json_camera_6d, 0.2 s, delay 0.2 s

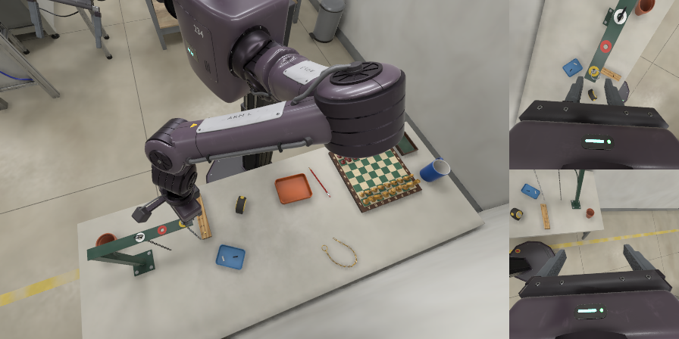R -473 -338 602, -20 87 44, -90 2 -44, 110. L -191 119 622, -18 53 83, -65 -69 30, 40. Base. Camera 1025, 3 -43 -90
{"right": {"position": [-0.473, -0.338, 0.602], "rotation": [0.397, 0.486, -0.778, -0.896, 0.022, -0.444], "gripper": 0.110}, "left": {"position": [-0.191, 0.119, 0.622], "rotation": [-0.735, 0.484, -0.474, -0.653, -0.694, 0.304], "gripper": 0.040}, "base": [0.000, 0.000, 0.000]}

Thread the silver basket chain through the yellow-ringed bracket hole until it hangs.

{"right": {"position": [-0.471, -0.339, 0.602], "rotation": [0.398, 0.488, -0.777, -0.895, 0.021, -0.445], "gripper": 0.110}, "left": {"position": [-0.166, 0.091, 0.563], "rotation": [-0.710, 0.409, -0.573, -0.648, -0.699, 0.304], "gripper": 0.040}, "base": [0.000, 0.000, 0.000]}
